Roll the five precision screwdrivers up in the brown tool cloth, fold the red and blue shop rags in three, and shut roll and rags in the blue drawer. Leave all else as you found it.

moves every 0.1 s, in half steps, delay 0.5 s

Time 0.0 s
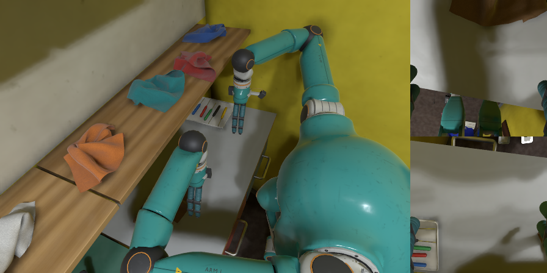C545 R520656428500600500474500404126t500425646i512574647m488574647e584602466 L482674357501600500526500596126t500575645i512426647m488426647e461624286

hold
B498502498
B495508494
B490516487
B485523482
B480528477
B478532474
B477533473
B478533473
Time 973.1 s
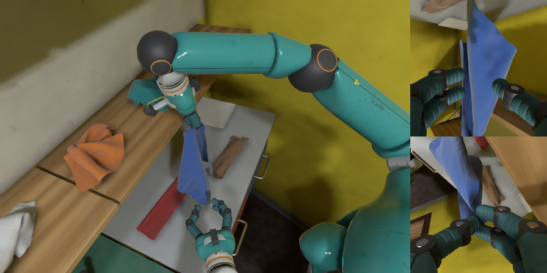C545 R483602366514594532451479585000t500495644i512506647m488502645e546567359 L489649329482526595402500481030t500524645i512477647m488477647e483656204

hold
hold
hold
hold
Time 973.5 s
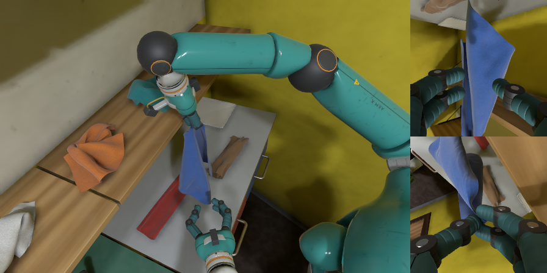C545 R483602366514594532451479585000t500495644i512506647m488502645e546567359 L488649329482526595402500481030t500524645i512477647m488477647e483656204

hold
hold
hold
hold
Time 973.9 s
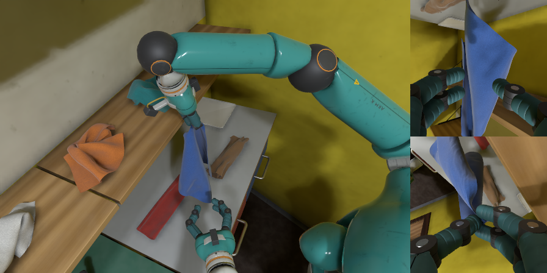C545 R483602366514594532451479584000t500495644i512506647m488502645e546567359 L488649329482526595402500481030t500524645i512477647m488477647e483656204

hold
hold
hold
hold
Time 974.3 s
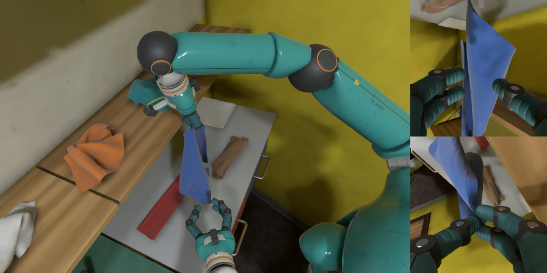C545 R483602366514594532451479585000t500495644i512506647m488502645e546567359 L488649329482526595402500481030t500524645i512477647m488477647e483656204

hold
hold
hold
hold
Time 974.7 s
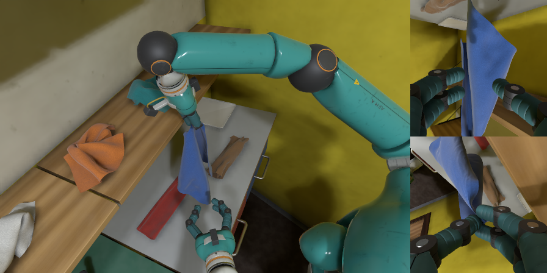C545 R483602366514594532451479585000t500495644i512506647m488502645e546567359 L488649329482526595402500481030t500524645i512477647m488477647e483656204

hold
hold
hold
hold
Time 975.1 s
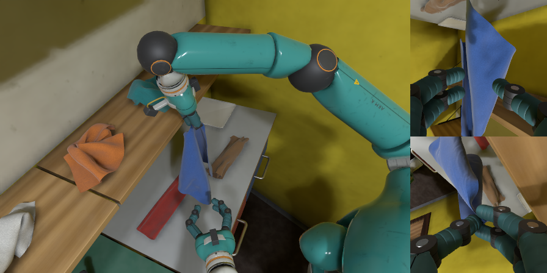C545 R483602366514594532451479585000t500495644i512506647m488502645e546567359 L488649329482526595402500481030t500524645i512477647m488477647e483656204

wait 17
R500496498500494500500 L500502502502500500500
R499490496502486500500 L500504502506500501500e514526500
R497484493502478500500 L500506502510500502500e525540498
R497480491502474500500 L500508502512500502500e529542496
R497476491504472503500 L499508504512500502500e531540497
R497478491504472503500 L500510502512502502500e533542495
R497478491502472500500e513482496 L500510502512502502500e533540495
R495480491502472500500 L500510502512500502500e533538497
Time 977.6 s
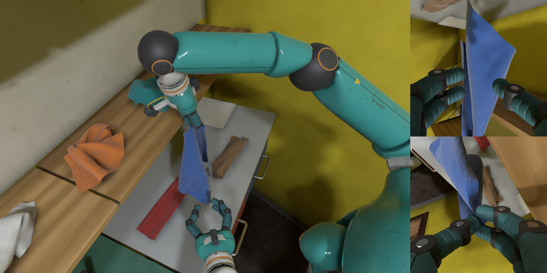C545 R483601366513594533447478582000t500495644i512506647m488502645e547566359 L488649329482525595402500481030t500524645i512477647m488477647e484658204

R495476491504472501500 L497506504514500502500e533534499
R495478491504470503500 L499510504512500502500
R497478491502470502500 L499510504512500502500e533532499
R497478493502472500500 L499510504512502502500e534530501
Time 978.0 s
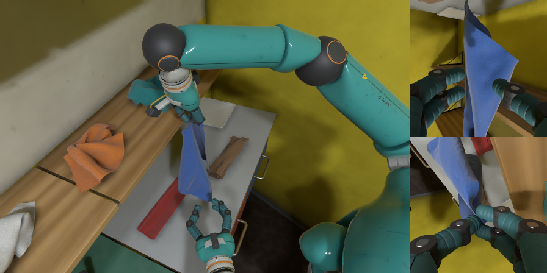C545 R482597364505593537432476569000t500495644i512506647m488502645e549563359 L488651330482516597402500482030t500524645i512477647m488477647e490667203

R497478493502472500500 L500510502512502502500
R495480491504472501500 L500508502514500502500
R497480491504472503500 L499510504514500502500
R497478491504472503500 L499510504512502502500e526522504
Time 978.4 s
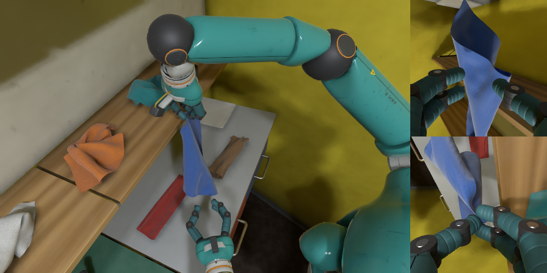C545 R481592362496592539419475552000t500495644i512505647m488502645e552559359 L488653330482507598402500482030t500524645i512477647m488477647e497674203

R497476493502472500500 L499508504512502502500
R495480491502472500500 L500510502512500502500
R495478491502470502500 L500508502512500502500
R497478493504472501500 L499508504512500502500
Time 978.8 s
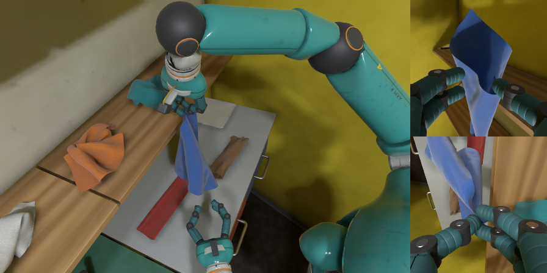C545 R480588361488591539410474534000t500495644i512505647m488502645e555557360 L488654331483497599401500483030t500524645i512477647m488477647e504680203

R497478493504472501500 L499510504512502502500
R495478491502472502500 L499510504512502502500
R495478491502472502500e515490504 L499508504514502502500
R497478493504472501500 L499508504514500502500
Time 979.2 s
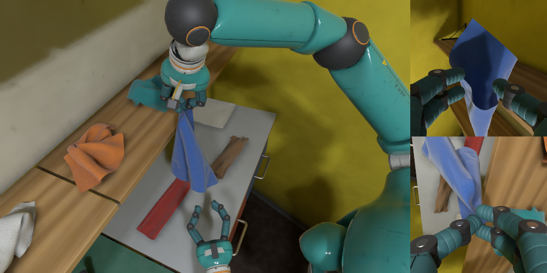C545 R479583359479591537405472514000t500495644i512505646m488502645e557556362 L488656332484488598401500484030t500524645i512477647m488477647e509684204

R497478493504472501500 L499508504512500502500
R497476491502472502500 L499508504512500502500e499498506
R497478493502470502500 L499510504512502502500e493494505
R497480493504470501500 L497508504512500502500e493496507
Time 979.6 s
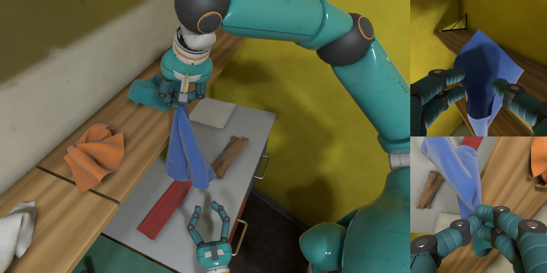C545 R478578357470590533405471492000t500495644i512505646m488502645e559555363 L488658332485479597401500485030t500524645i512477647m488477647e511685204

R495482495504472501500 L499510504512502502500
R495480493502474500500 L499508504512502502500
R497482495502478500500 L500506502510500502500
R497488495502484500500 L502506502506500501500
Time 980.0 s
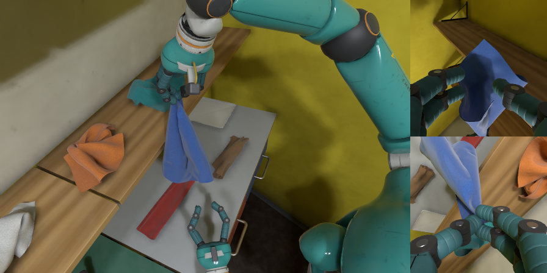C545 R477574355463589528408471472000t500495644i512505646m488502645e561553364 L488659333486470594401500485030t500524645i512477647m488477647e512687206

Rm500494497 Le492496501
L500500500502500500500
hold
hold
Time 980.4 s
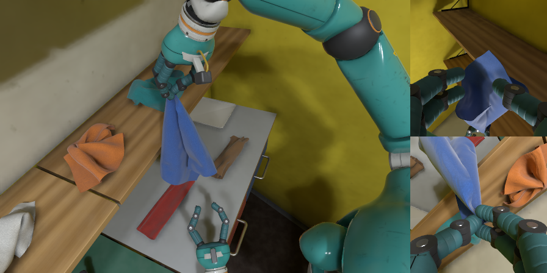C545 R476569354457588522417471453000t500495644i512505646m488500645e562553365 L487661334487461591401500486030t500524645i512477647m488477647e510686208

hold
hold
hold
hold
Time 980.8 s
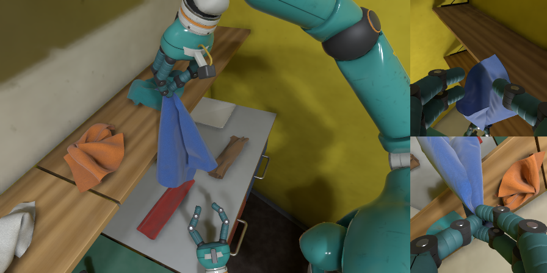C545 R475568353456588519420472447000t500495644i512505646m488499644e562553365 L488661334487458590401500486030t500524645i512477647m488477647e509685208

hold
hold
hold
hold
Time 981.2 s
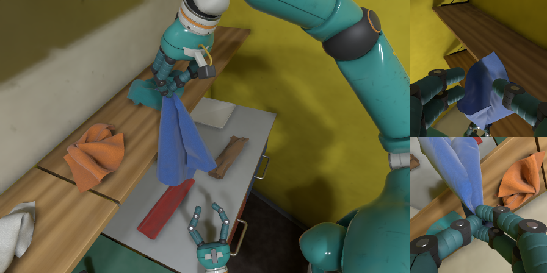C545 R476567353456588519420472447000t500495644i512505646m488499644e562553365 L488661334487458590401500486030t500524645i512477647m488477647e509686208

hold
hold
hold
hold
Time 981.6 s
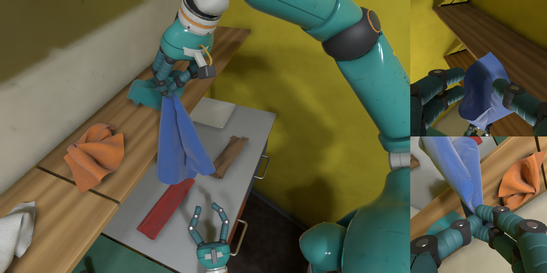C545 R475567353456588519420472447000t500495644i512505646m488499644e562553365 L488661334487458590401500486030t500524645i512477647m488477647e509686208

hold
hold
hold
hold
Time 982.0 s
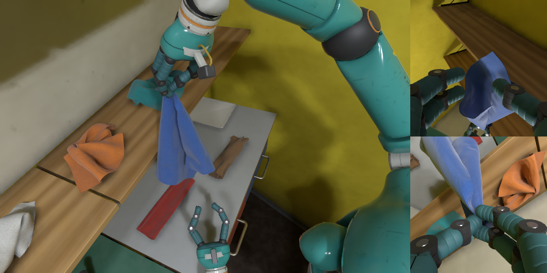C545 R475567353456588519420472447000t500495644i512505646m488499644e562553365 L488661334487458590401500486030t500524645i512477647m488477647e509686208

hold
hold
hold
hold
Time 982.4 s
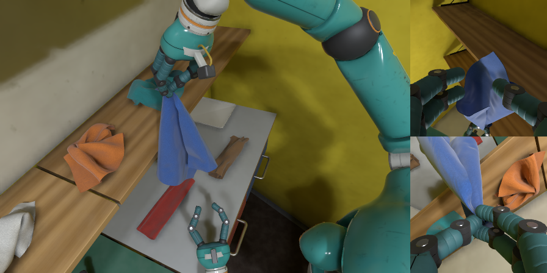C545 R475567353456588519420472447000t500495644i512505646m488499644e562553365 L488661334487458590401500486030t500524645i512477647m488477647e509686208

hold
hold
hold
hold
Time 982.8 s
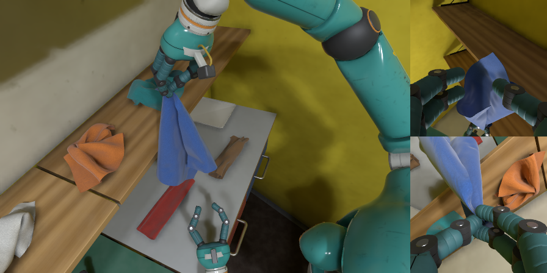C545 R475567353456588519420472447000t500495644i512505646m488499644e562553365 L488661334487458590401500486030t500524645i512477647m488477647e509686208

hold
hold
hold
hold
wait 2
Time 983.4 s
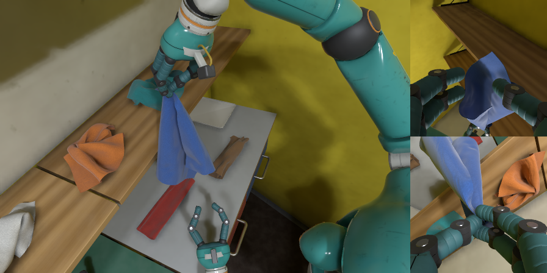C545 R475567353456588519420472447000t500495644i512505646m488499644e562553365 L488661334487458590401500486030t500524645i512477647m488477647e509686208

hold
hold
hold
hold
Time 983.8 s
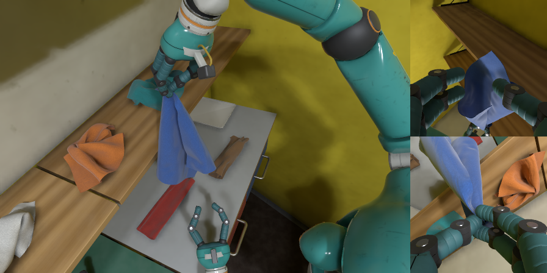C545 R475567353456588519420472447000t500495644i512505646m488499644e562553365 L488661334487458590401500486030t500524645i512477647m488477647e509686208

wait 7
R500500500500494500500 L498498502500502500500
R502500500500488500500 L493496503
R502500502500484500500 L489496504500504500500e473482502
R500500502500482500500 L489494506500504500500e467476503
R500498500500480500500 L487494506500504500500e471478505
R500500500500478500500 L487494506500506500500e475484506
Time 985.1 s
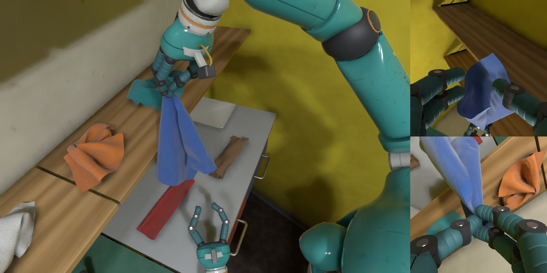C545 R475567353456588519420472447000t500495644i512505646m488499644e562553365 L488661334487458590401500486030t500524645i512477647m488477647e509686208

R500502502500478500500 L489494506500506500500e477484506
R500500502500480500500 L489494506500504500500
R502496500500480502500 L487492506502504500500
R500500502500480500500 L489496506500506500500
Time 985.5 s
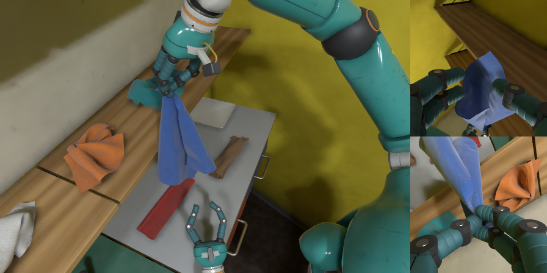C545 R476567353454588515426472439000t500495644i512505646m488499644e563554368 L486660335489458590401500488030t500524645i512477647m488477647e504682209

R500500502500480500500 L489494506500506500500
R500500500500480500500 L487492506500504500500
R500500500500478500500 L487494506500504500500
R502500502500478500500 L489494506500504500500
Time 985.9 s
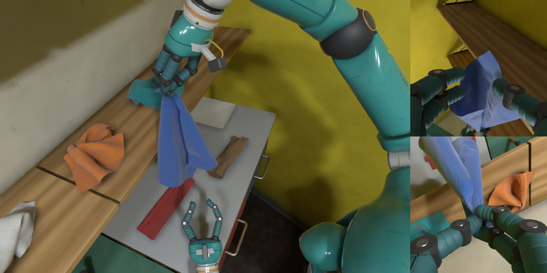C545 R476567353452588507437472428000t500495644i512505646m488499644e564555370 L483659336493458590400500492030t500524645i512477647m488477647e499679210

R502500502500480500500 L489494506502506500500
R500500502500480500500 L489494506
R500500502500480500500 L487494506500504500500
R500500500500480500500 L489494506500506500500
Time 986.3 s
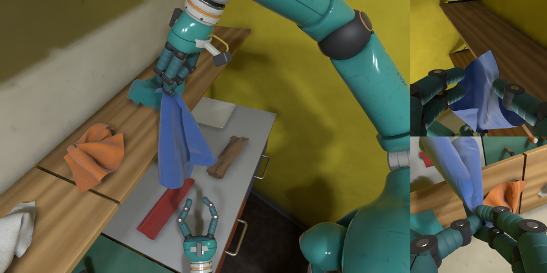C545 R475567353452588500448472419000t500495644i512505646m488499644e563557373 L481658338496458590400500496030t500524645i512477647m488477647e495675212

R500498500500480500500 L487492506500506500500
R498500502500480500500 L489494508500504500500
R498500502500478500500 L489494508500504500500
R500500500500480500500 L489494506500504500500
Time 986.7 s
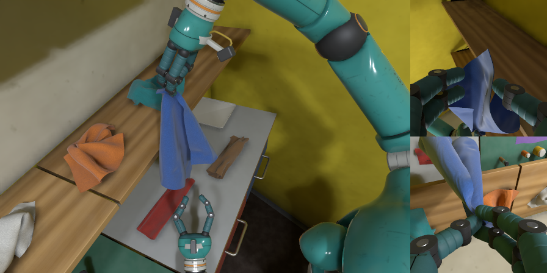C545 R476567353452588493462472412000t500495644i512504646m488499644e563559375 L478657339499457590400500499030t500524645i512477647m488477647e491672213

R500500500500484500500 L491496505500504500500
R500500500500488500500 L493498503
L496498501500502500500
hold
